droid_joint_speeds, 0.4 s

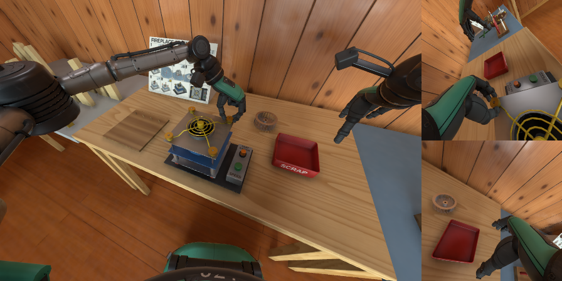R joints 84 81 -62 132 -119 97 -100, 441 -323 221, 0 0 -100, 82 -57 0, 96, tips 15 -12 123, 21 106 124, 4 106 125, -13 107 122, -28 104 102. L joints 98 25 -89 79 114 -64 -44, 526 -30 167, 1 1 -100, 4 100 1, 18, tips 16 -30 124, 24 -64 125, 6 -62 125, -10 -41 61, -21 -40 55. Torso joints 233. Base. Head 4 41. Camera 143 6 481, 65 5 -75, 7 -100 -1

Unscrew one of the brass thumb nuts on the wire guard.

[0.01, 0.00, 0.00, 0.00, 0.01, 0.01, 0.00, 0.00, 0.000, 0.000, 0.000, 0.000, 0.000, 0.000, 0.000, 0.000, 0.000, 0.000, 0.000, 0.000, 0.000, 0.000, 0.000, 0.57, 0.17, -0.65, 0.75, -1.10, 0.65, 2.64, 0.97, -0.001, -0.002, -0.002, 0.000, 0.000, 0.000, 0.000, 0.000, 0.000, 0.000, -0.002, -0.010, -0.001, -0.002, -0.006, -0.002, 0.000, 0.000, 0.000, 0.00, 0.00]
